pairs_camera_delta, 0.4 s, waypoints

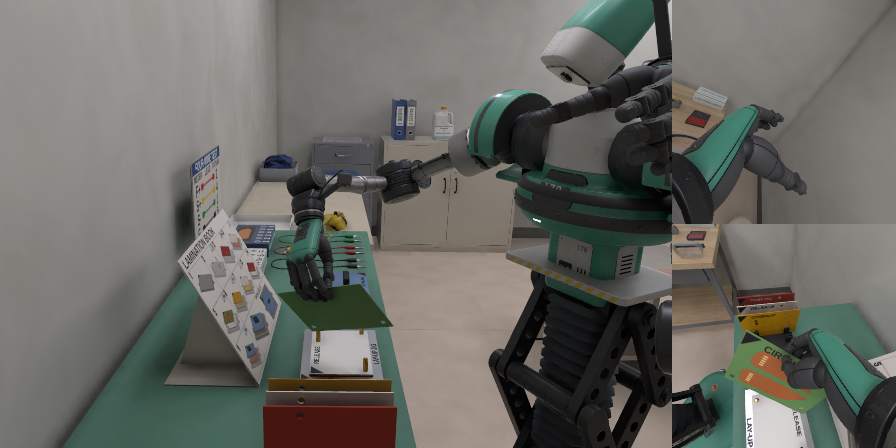R -6 122 1097, 48 87 14, -48 40 -78, 0, tips 19 64 112, 21 72 126, 4 71 127, -13 73 121, -28 80 110. L 205 -87 477, -93 33 -16, -23 -18 96, 96, tips 15 12 123, 21 -106 124, 4 -106 125, -13 -107 122, -28 -104 102. Base. Camera 623, 2 -96 -26

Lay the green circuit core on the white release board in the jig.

R: position x=-8 y=+9 z=+33 rotation rx=+12.8 ry=+15.7 rz=-8.8 thumb thumb_x=+3 thumb_y=+13 thumb_z=-11 index index_x=+0 index_y=-10 index_z=-2 middle middle_x=+0 middle_y=-7 middle_z=-2 ring ring_x=+0 ring_y=-1 ring_z=+0 little little_x=+0 little_y=+0 little_z=+0 | L: position x=+0 y=+0 z=+0 | base forward=+0 left=+0 turn_left=+0.0
